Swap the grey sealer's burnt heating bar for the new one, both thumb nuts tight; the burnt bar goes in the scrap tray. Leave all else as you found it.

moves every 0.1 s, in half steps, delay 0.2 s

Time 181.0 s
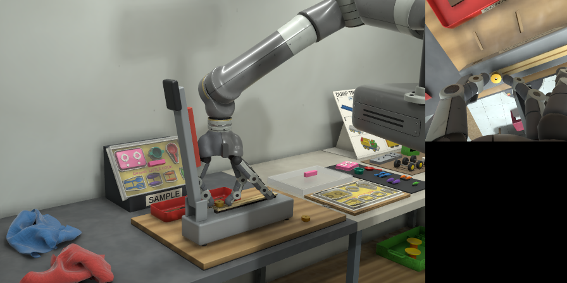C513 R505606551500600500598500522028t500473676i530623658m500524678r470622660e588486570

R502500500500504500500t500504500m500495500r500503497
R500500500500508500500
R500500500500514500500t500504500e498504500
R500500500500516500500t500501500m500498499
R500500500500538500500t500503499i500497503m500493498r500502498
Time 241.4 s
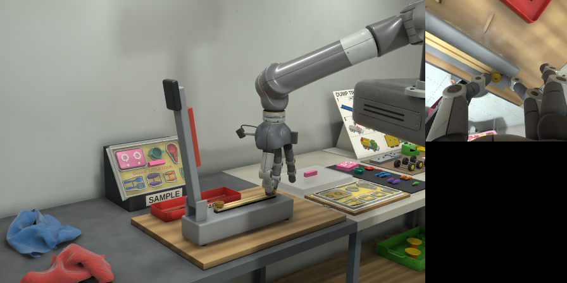C513 R541606578500600499565501576018t500478676i530598676m500520678r470597676e630495572

R500498500500596500500
R500498500500596500500e482470499
R500500500500598500500
R500500500500600500500e479466497
R500498500500600500500e479470497
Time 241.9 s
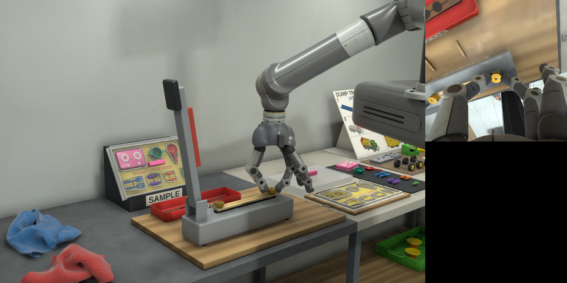C513 R541606578500600500600500492018t500478676i530597676m500520678r470597676e625486572

R500498500500602500500
R500500500500602500500e475466496
R500500500500602500500
R500498500500600500500e472466493
R500498500500600500500
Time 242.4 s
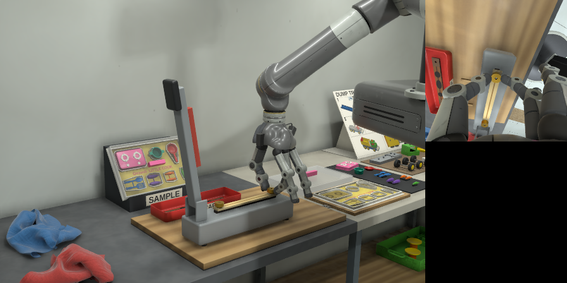C513 R541606578499600500557500418018t500478676i530597676m500520678r470597676e619476571

R500498500500602500500e468468491
R500498500500604500500
R500500500498606500500e461468488
R500500500498606500500e465468488
R500498500500592500500
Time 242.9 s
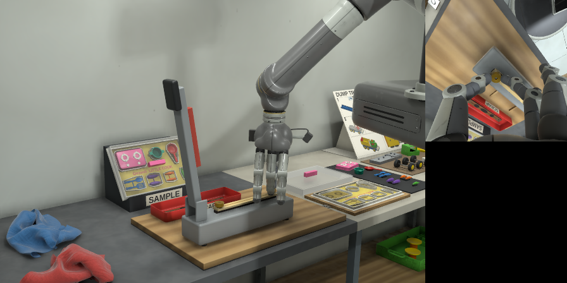C513 R541606578500600501462501407018t500478676i530597676m500520678r470597676e609466568

R500498500500552498500
hold
hold
R500500500500494500500t500508497i500499500m500488496
R500500498500486500500t500503499m500495498
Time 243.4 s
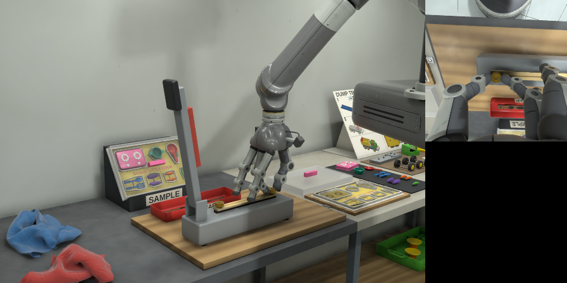C513 R541606578501600500420501440018t500478676i530597676m500520678r470597676e604462566

R500500498500478500500t500499500i500501500m500501500e517510505
R502500500500466500500t500498500i500501500m500502500
R502500500500436500500t500498500m500503500
R500500500500408500500t500497500m500503500e535530512
R500500500500398500500t500497500i500501499r500502499
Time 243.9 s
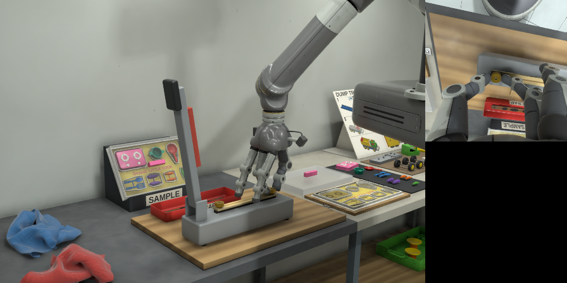C513 R541606578501600500444501417023t500476676i530598676m500522678r470597676e608465568

R500500500500396500500i500503498r500503498e537536512
R500500500500398500500i500513492m500501500r500513492
R500500500500398500500t500499500i500516490r500516490e534536508
R500500500500398500500i500516490m500501500r500516490
R500500500498398500500t500499500i500514490r500514490e532536507
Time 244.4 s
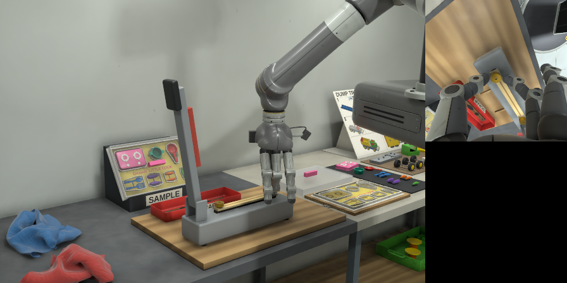C513 R541606578500600501529500404028t500473676i530605671m500525678r470604672e618475571

R500500500500400500500i500511492r500511492
R500502500500402502500i500507494r500507494e527534503
R500500500500404500500i500504496r500504496
R500500500500404500500r500502498e523536502
R500500500500404500500
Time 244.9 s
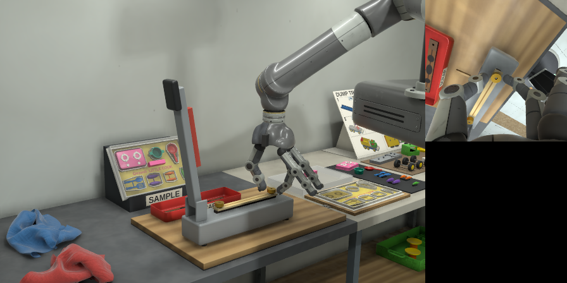C513 R541606578500600500598500480030t500472676i530623658m500525678r470621660e624484572

R500500500500404500500r500503497e518532501
R500500500500402500500r500505496
R500502500500402500500e516534499
R500500500500404500500
R502500498500404500500r500503497
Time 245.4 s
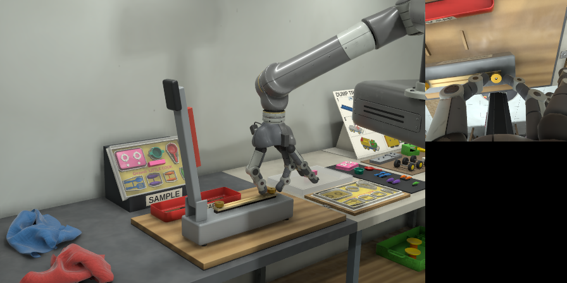C513 R541606578500600500574500568030t500472676i530624657m500525678r470623659e629494572

R500498500500402500500e516532499
R500500500500402500500
R500500500500404500500e513536496
R500500500500404500500
R500502500500404500500e510532496
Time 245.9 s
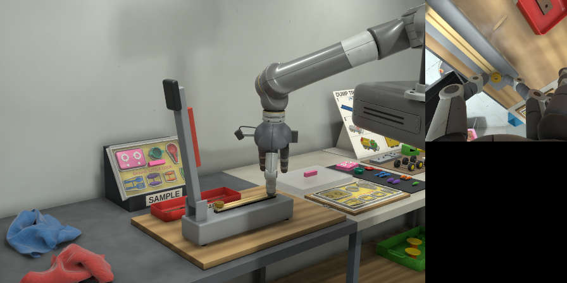C513 R541606578500600500488500599030t500472676i530624657m500525678r470622659e633503572

R500502498500402500500
R500498498500402500500e510526496
R500498500500404500500e507530495
R500502500500404500500
R500500502500408500500e505526495
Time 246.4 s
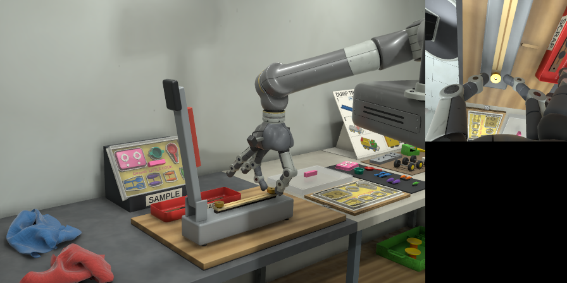C513 R541606578500600500418500557030t500472676i530624657m500525678r470622659e636511570

R500500500500440500500
hold
hold
hold
R500500500500504500500t500505500m500495500r500502498
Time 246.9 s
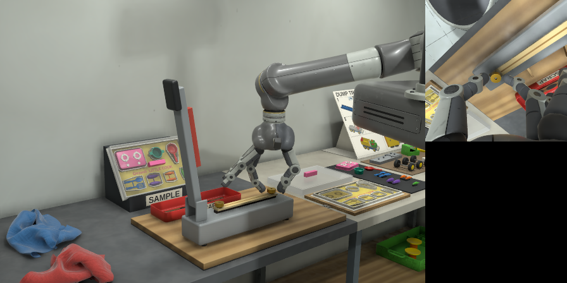C513 R541606578500600500400500505030t500472676i530624657m500525678r470622659e637515570

R502500500500508500500
R502500500500512500500t500505500m500495500
R500500500500514500500t500502499m500497499
R500500500500520498500t500505498i500497503m500492497r500501499e496498501
R500500500500532500500t500508497i500494505m500487495r500497503
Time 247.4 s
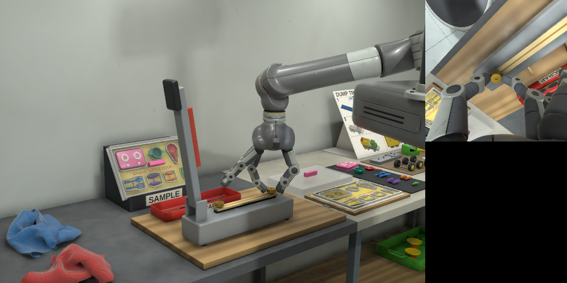C513 R541606578500600500401500514021t500477676i530624657m500521678r470621660e637514570

R500500500500560500500t500509497i500492506m500486495r500493505
R500498500500586500500i500492506r500492506e493476505
R500498500500594500500i500492506r500492506
R500498500500596500500i500492505r500492505e495470505
R500500500500596500500i500492505r500492505e490476504
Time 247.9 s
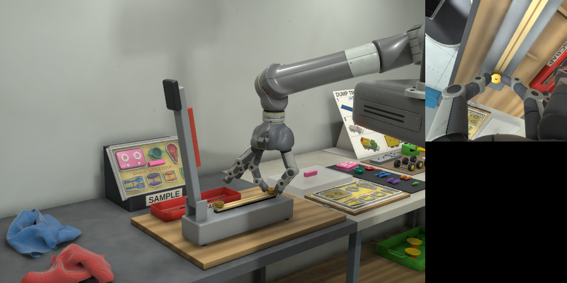C513 R541606578500600500428500570018t500478675i530614665m500520677r470613667e635508571

R500498500500596500500i500492505
R500498500500598500500i500493504m500487495r500493504e490470504
R500500500500598500500i500493504
R500498500500596500500i500493504r500495503e492474503
R500498500500596500500i500494503r500496502
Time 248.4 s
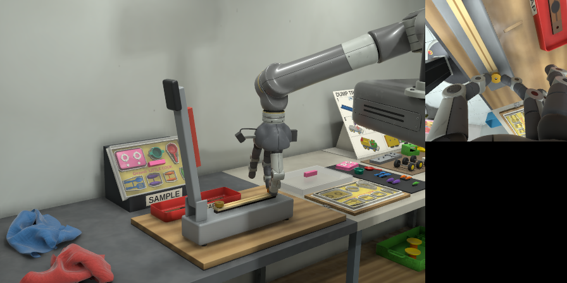C513 R541606578500600500505500600018t500478675i530604671m500520677r470603673e632500572

R500500500500596500500i500494503e488472502
R500500500500596500500
R500498500500596500500e488468500
R500498498500598500500i500498501r500498500
R500498498500596500500e482466499
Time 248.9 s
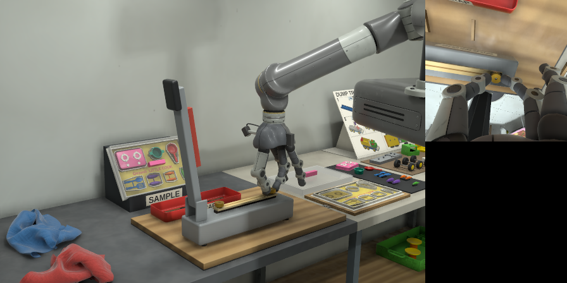C513 R541606578500600499583500555018t500478675i530596675m500520677r470598675e629492572

R500500500500598500500r500498501e482470499
R500500500500600500500e484472499
R500498498500600500500
R500498500500602500500e475466496
R500498500500602498500
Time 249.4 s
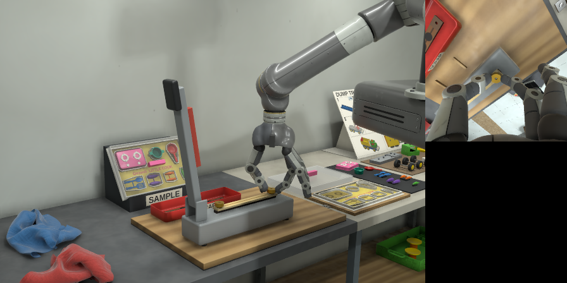C513 R541606578499600500593501464018t500478675i530595676m500520677r470596676e623482572

R500498500500600498500e471466495
R500500500500600500500e475470494
R500500500500602500500e472468493
R500498500500602500500
R498500500500604500500e464466490
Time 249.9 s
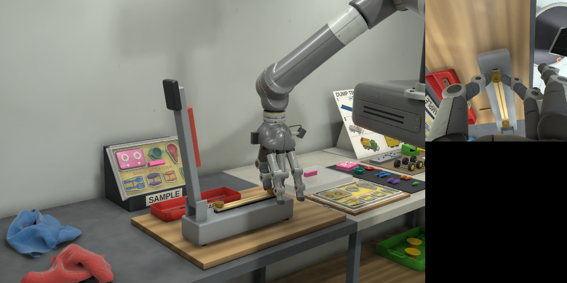C513 R541606578500600500512500401018t500478675i530595676m500520677r470595676e616473570

R498500500500606500500e466470490
R500498500500606500500
R502500500500594498500e465472488
R502500500500552498500
R502500500498514500500
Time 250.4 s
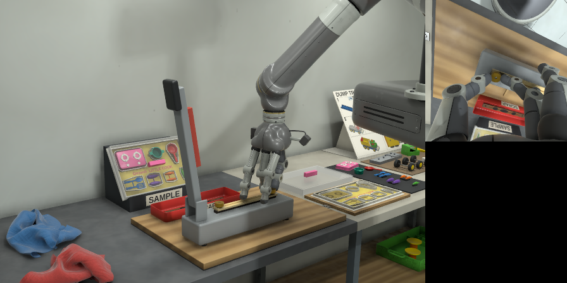C513 R541606578500600501429501429017t500478675i530595676m500519677r470595676e606463567

hold
R502502500500500500500
hold
hold
R502502500500494500500t500505498m500492497
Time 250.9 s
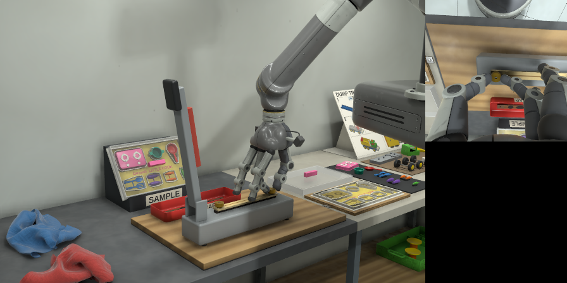C513 R541606578500600500420500440017t500478675i530595676m500519677r470595676e606463567

R502502500500486500500t500501500m500498500
R502502500500478500500t500499500m500501500
R502502498500468500500t500497500m500502500
R500502498500438500500t500496500m500503500
R500500500500410500500e537534514
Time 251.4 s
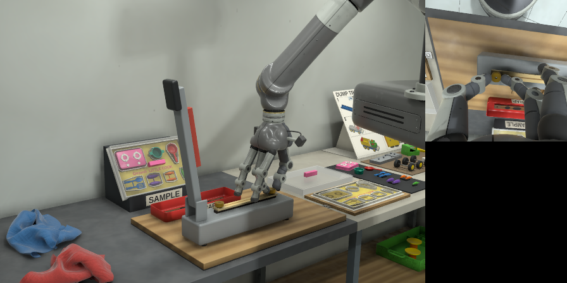C513 R541606578500600500431500428021t500477675i530595676m500521677r470595676e607464567

R500500502500400500500
R500500502500400500500t500499500i500504498r500504498e532534511
R498500500500398500500t500498500i500515492m500502500r500516491
R500500498500398500500i500517491r500520488e532536509
R500500500500398500500i500520488r500520487
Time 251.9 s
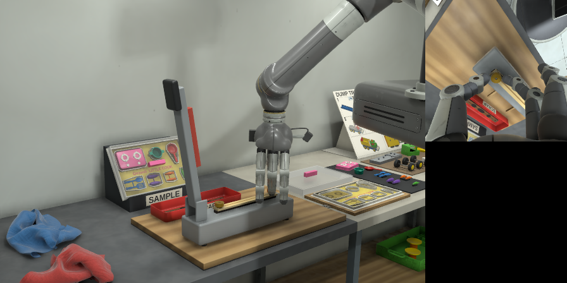C513 R541606578500600500507500400026t500474675i530596675m500524678r470597675e616473570

R500500500500400502500i500516489r500514489e527536505
R500500500500400502500i500512491m500501500r500509492e531538505
R500500500500402500500r500506495
R500504502500426500500t500499501i500503497e517530503
R500508500500456500500
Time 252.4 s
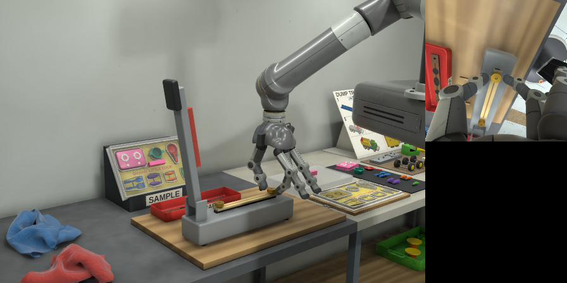C513 R541606578500600500591500459030t500473675i530623658m500526678r470623658e624483572

R502506500500480500500i500501499
R500500500i500504496
hold
Ri500504496
R500500500500500500500t500505500i500503497m500497501
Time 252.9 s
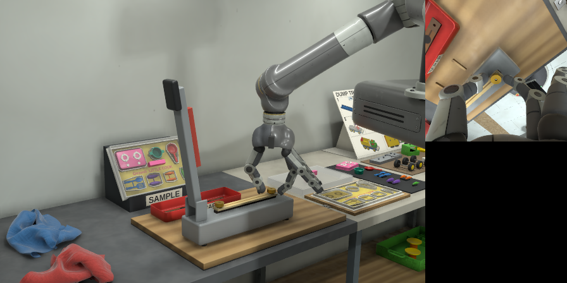C513 R541607578500600500598500479031t500472676i530622660m500526678r470625657e625486572

Rt500506500m500491501
Ri500503497m500496500
Rt500506500m500494500
Rt500503499i500503497m500495498
Rt500509496i500501499m500484494r500497502
Rt500516493i500498502m500472488r500494505
Rt500520491i500494505m500468485r500493506
R500500500500506500500i500493506r500492506
